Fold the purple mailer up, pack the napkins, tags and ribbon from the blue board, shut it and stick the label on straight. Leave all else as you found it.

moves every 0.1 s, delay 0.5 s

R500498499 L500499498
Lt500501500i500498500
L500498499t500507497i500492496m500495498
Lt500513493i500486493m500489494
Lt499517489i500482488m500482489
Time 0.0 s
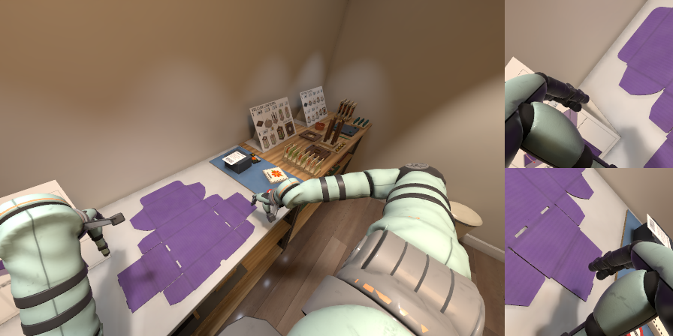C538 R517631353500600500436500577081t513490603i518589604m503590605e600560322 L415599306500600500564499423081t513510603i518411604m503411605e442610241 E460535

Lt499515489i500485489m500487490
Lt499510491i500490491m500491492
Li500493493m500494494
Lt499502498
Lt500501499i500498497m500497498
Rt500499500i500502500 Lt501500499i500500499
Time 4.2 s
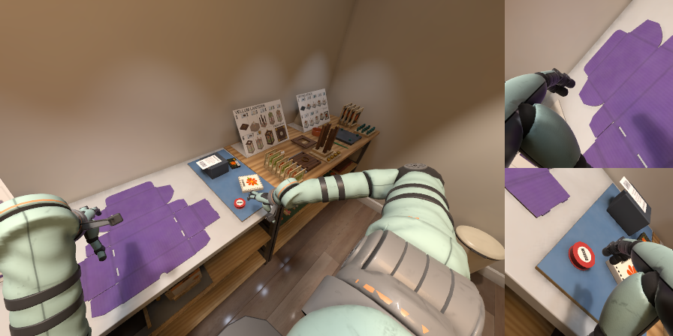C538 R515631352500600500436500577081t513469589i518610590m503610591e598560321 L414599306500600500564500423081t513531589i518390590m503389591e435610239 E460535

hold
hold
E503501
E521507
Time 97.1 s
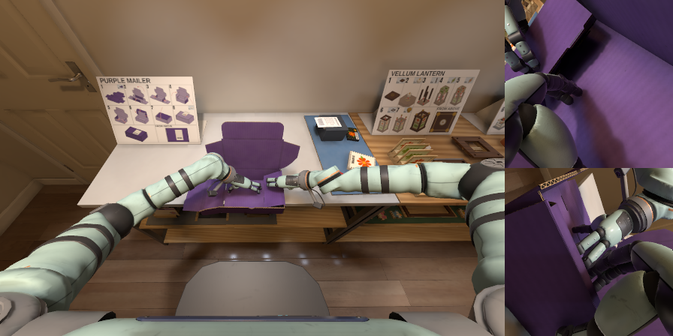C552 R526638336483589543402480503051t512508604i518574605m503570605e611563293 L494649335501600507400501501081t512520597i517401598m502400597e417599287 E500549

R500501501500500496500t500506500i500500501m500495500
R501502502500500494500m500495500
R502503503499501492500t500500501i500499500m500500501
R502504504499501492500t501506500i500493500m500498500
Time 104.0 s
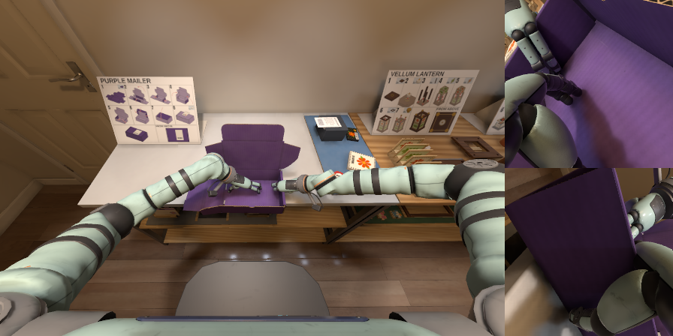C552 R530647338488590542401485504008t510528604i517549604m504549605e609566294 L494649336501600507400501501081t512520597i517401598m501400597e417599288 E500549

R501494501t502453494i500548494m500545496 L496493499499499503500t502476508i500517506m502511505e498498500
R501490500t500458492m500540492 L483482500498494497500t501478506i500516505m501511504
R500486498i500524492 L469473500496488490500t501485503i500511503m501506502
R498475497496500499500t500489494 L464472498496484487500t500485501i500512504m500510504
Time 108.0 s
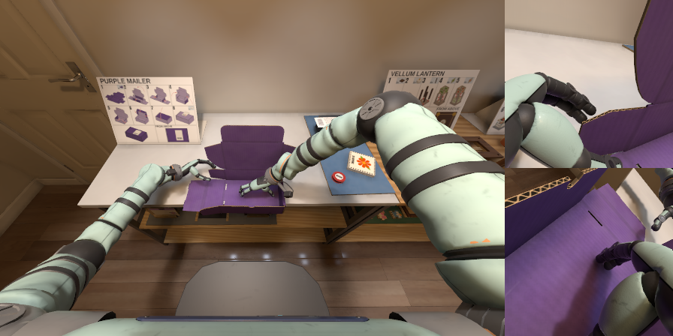C552 R507650332498600498400498502081t513477596i518600597m504602596e561544315 L459639352587547483481500402049t513491605i518430605m503430605e403606267 E500549

Rt500515506i500490504 L502497470501509505500
L507497473501511506500
Rt500513505i500491503m500498502 L515497476502512507500
Rt500512505i500492503 L522496483503512508500
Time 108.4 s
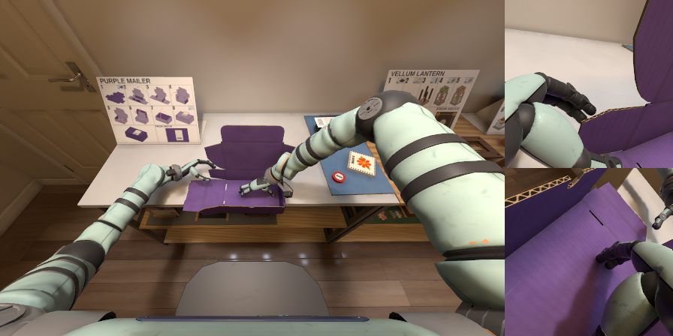C552 R507650332499600497400499502081t513478596i518600597m504602595e561544314 L459639350586547483481500402049t513491605i518430605m503430605e401606263 E500549

L527497491504513509500i500503500
Rt500513506 L528497499505513510500
L525497507505514510500i501501500
L520497512505515509500
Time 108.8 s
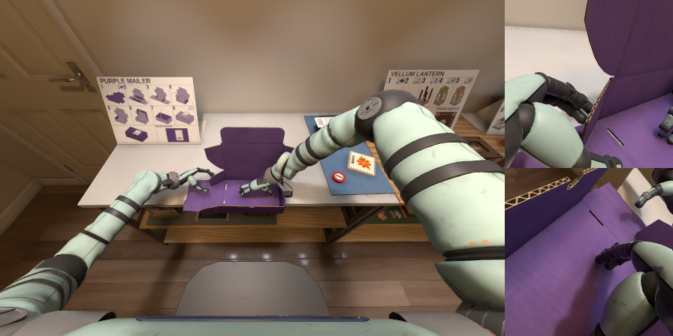C552 R507650332499600497400500502081t513479597i518600598m504602595e561544315 L461639337579555473468500405050t513491605i517428605m503430605e396604258 E500549

L516498515506515508500
L512498513505511506500i500499500
L505498507502505503500
Lm500495500
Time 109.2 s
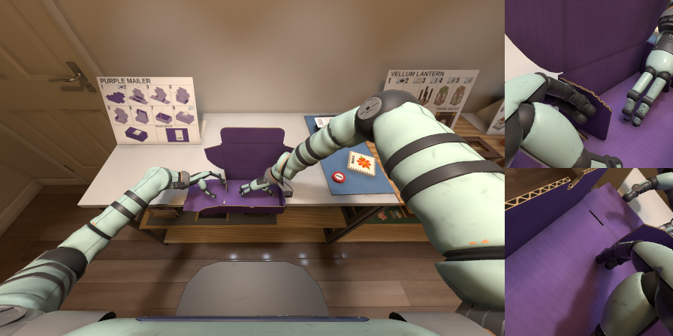C552 R507650332500600497400500502081t513479597i518600598m504602595e560544315 L472638333564568464450500413048t513491605i517431605m503430605e399602268 E500549

Lm500494500
Rt500512505 Lm500493500
Lm500492500
L497499499498496498500m500492499
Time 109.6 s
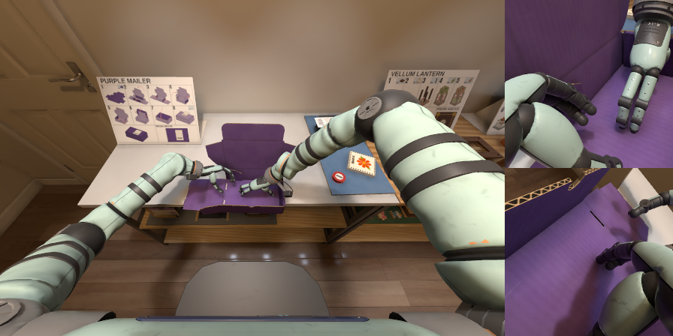C552 R507650332500600498400500502081t513479597i516600597m503602595e561544315 L478638338549576458435500424046t513491605i518431605m504434605e404600277 E500549

L490499492495489494500m500491499
L480500489494484490500e485511466
L472501490493482488500
L469501492495482489500m500502500
L470499494498481491500m500505501
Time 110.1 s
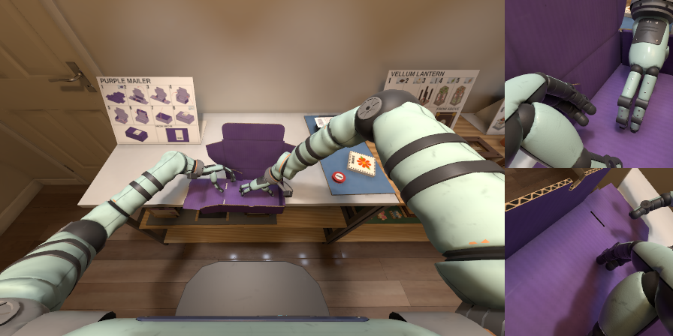C552 R507650332500600498400500503081t513479597i516600597m503602595e561544315 L478638338549576458435500424048t513491605i518430605m504432606e403600276 E500549

L472499492500479494500
L473498486502479498500
L474497477504481501500
L476497466505484503500e489494443
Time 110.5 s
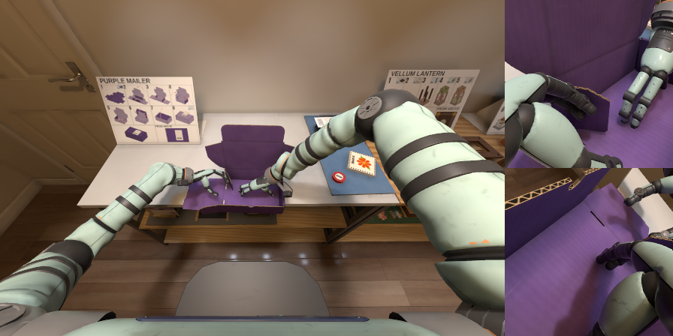C552 R507650332500600497400500503081t513479597i517600597m503602595e561544314 L469638333569565466455501411051t513491605i518430605m504424605e396604260 E500549

L481498458504488503500e493493441
L490499453502494502500e496490446
L498501452e499488451
L502502452
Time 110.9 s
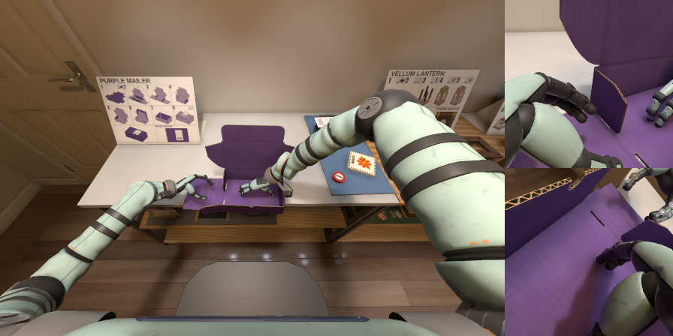C552 R507650332500600497400500503081t513479597i517600597m503602595e561544314 L457637329579561490485504401049t513491605i518430605m504429606e390603241 E500549

L513502460
L530503475
L532503489
L516501498500500500500
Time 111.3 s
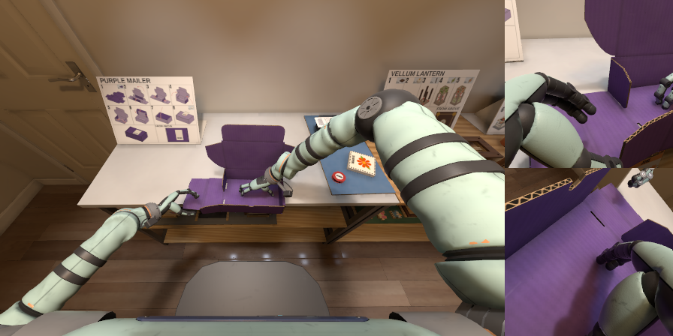C552 R507650332500600497400500503081t513479597i517600597m503602595e561544315 L450637311577564505499509400049t513491605i518430605m504429606e388599217 E500549

L504499501
hold
hold
hold
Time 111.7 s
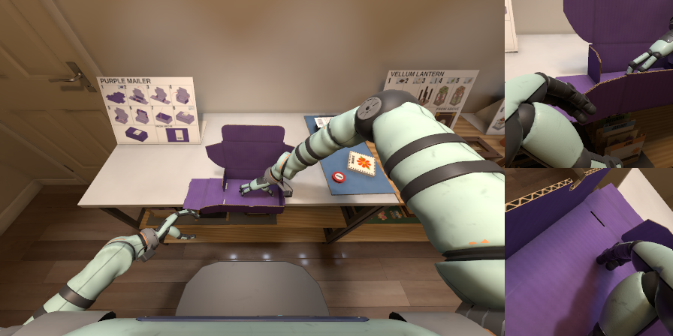C552 R507650332500600498400500503081t513479597i516600597m502602595e561544315 L458638296577564505499509400049t513491605i518430605m504429606e395601206 E500549

hold
L500501502
hold
hold
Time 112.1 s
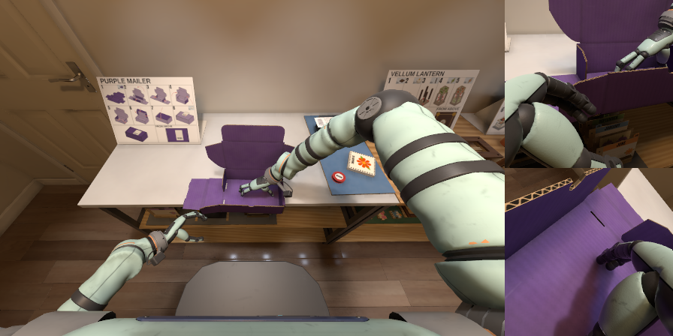C552 R507650332500600498400500503081t513479597i516600597m503602595e561544315 L460639296577564505499509400049t513491605i518430605m504429606e396602205 E500549

hold
L501500513500501500500
L502501525500502500500
L502501530e502512528
L503500530e505513526
L507498527e507513525
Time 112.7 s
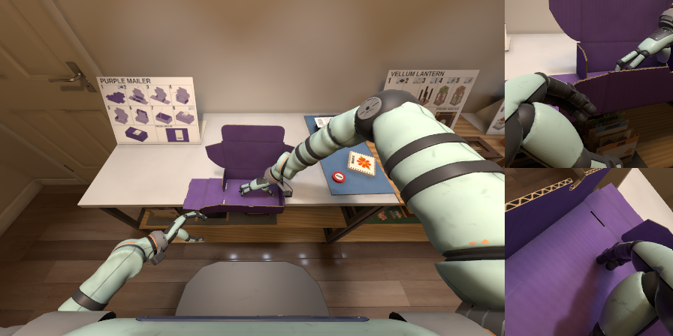C552 R507650332500600498400500503081t513479597i516600597m503602595e560544315 L460639296577564505499509400049t513491605i518430605m504429606e396602206 E500549

L512497525e511514523
L518497521500500500500m499499499e517515519
L523498515
L527499507i500496500
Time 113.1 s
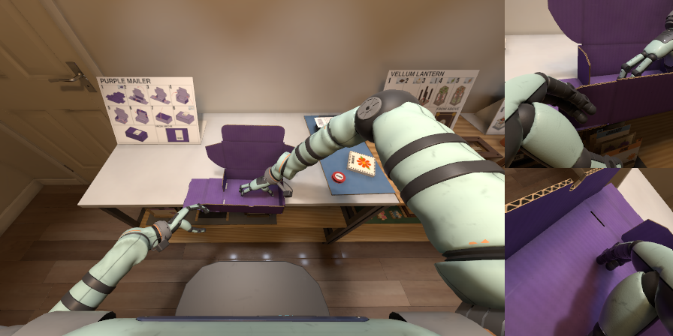C552 R507650332500600498400500503081t513479597i516600597m503602595e561544315 L461640306577564504497509400049t513491605i518430605m504430606e396607217 E500549

L528499500
L526499492m501500501
L522500486
L513500490
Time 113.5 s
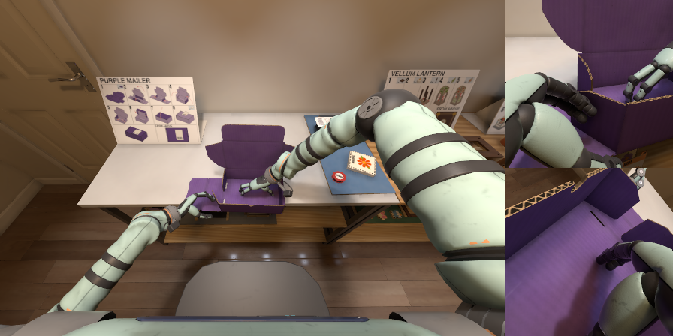C552 R507650332500600498400500503081t513479597i516600597m503602595e561544315 L467639316577563503497509400048t513491605i518432605m503430605e403613226 E500549

hold
Li500501501
L500500501
hold
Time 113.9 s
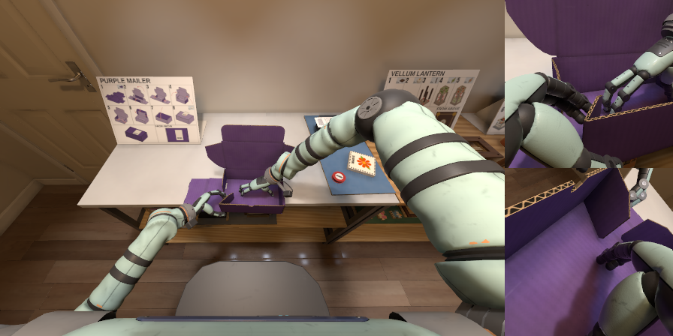C552 R507650332500600497400500503081t513479597i517600597m503602595e560544315 L479639314577564504497509400050t513491605i517428605m503430605e412617224 E500549

L499499502i501502500
L493498508
L485497514i501502500
L473496513501500501500i500502500
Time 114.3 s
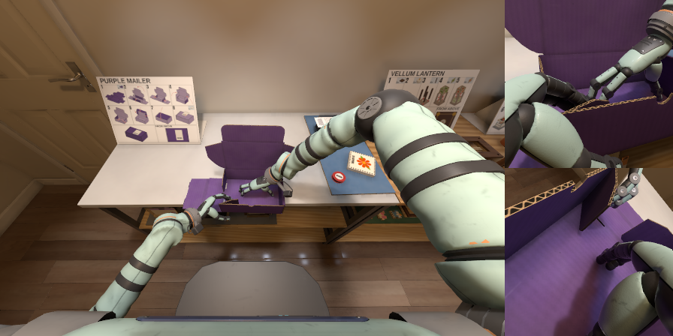C552 R507650332500600497400500503081t513479597i517600597m503602595e560544315 L481639313577564504497509400050t513491605i517428605m504430606e413618223 E500549

L463497508502500503500e471484502
L464498498508501507500e475483490
L469500488515503513500i499500500e480484479
L476503484518503515500
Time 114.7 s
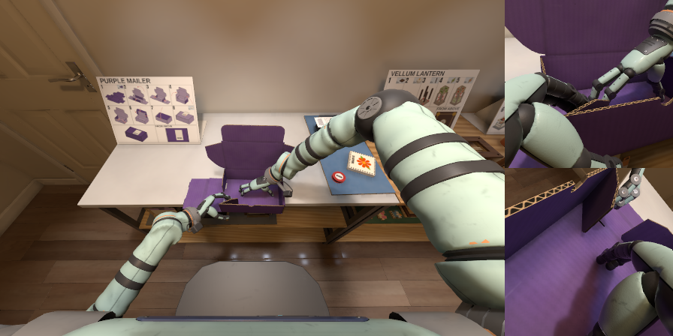C552 R507650332500600497400500503081t513479597i517600597m503602595e560544315 L478639315577564503497509400049t513491605i518429606m504430606e410617226 E500549

L482505483520503514500
L488507484521504513500
L492508485521506512500
L494510487521506511500
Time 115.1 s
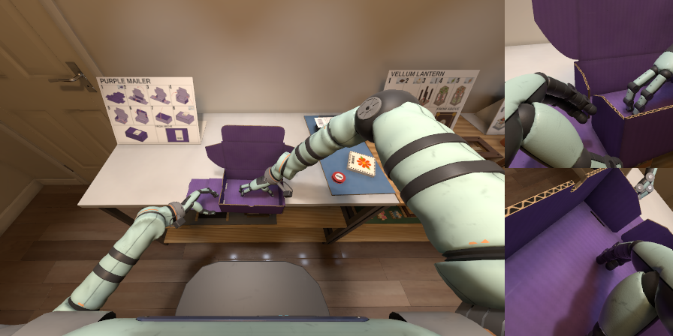C552 R507650332500600497400500503081t513479597i517600597m503602595e561544315 L464638316572569509494518402049t513491605i518430606m504430606e399610222 E500549

L494511488522506510500
L495511488522506509500
L496509489520506508500
L498505494513504505500
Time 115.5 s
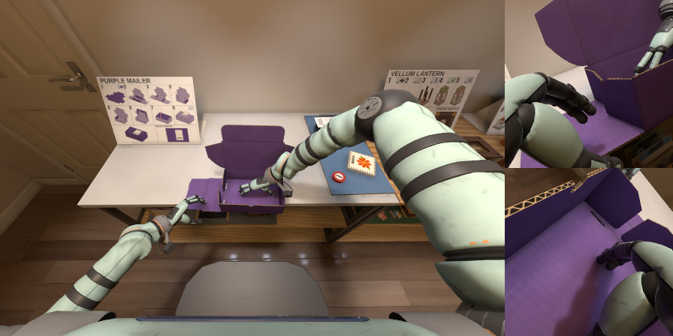C552 R507650332500600498400500503081t513479597i517600597m503602595e560544315 L456641309557577528482545413049t513491605i517430606m504430606e391601215 E500549

L500501498504502501500
hold
hold
hold
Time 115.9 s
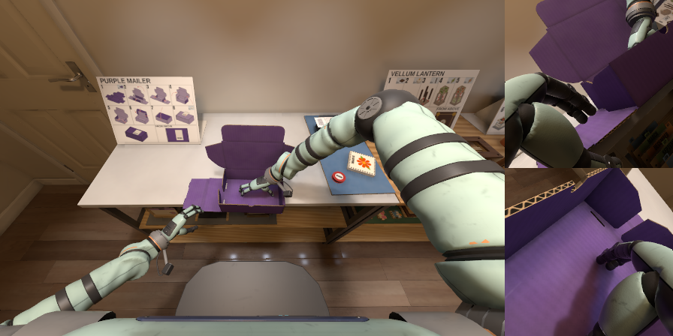C552 R507650332500600497400500503081t513479597i517600597m503602595e561544315 L453646304548573549466567434049t513491605i517430606m504430606e381592222 E500549

hold
L501512502505503499500
L501525503510506498500
L501529503512508497500
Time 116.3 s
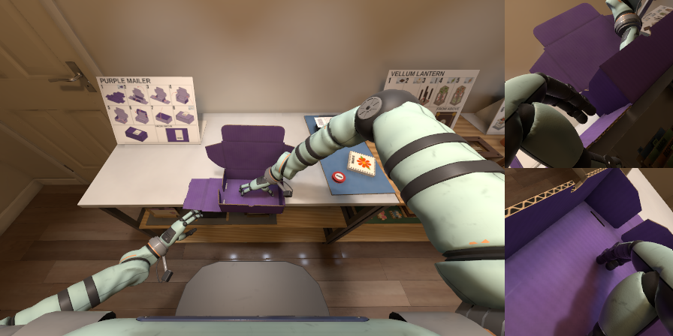C552 R507650332500600497400500503081t513479597i517600597m503602595e561544315 L452647303548570553463571440049t513491605i517430606m504430606e381592223 E500549

L501529503511508497500
L502530506506505499500
L502528511
L502518520
L502505525
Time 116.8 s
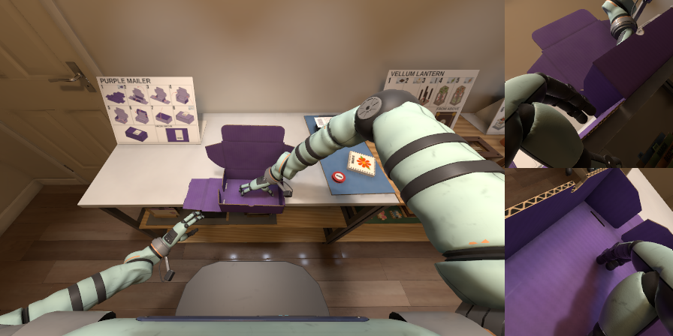C552 R507650332500600498400500503081t513479597i517600597m503602595e561544315 L453654304553563557461577450049t513491605i517430606m504430606e383597231 E500549

L502487517
L501473506500499500500
L500467501
L501466500
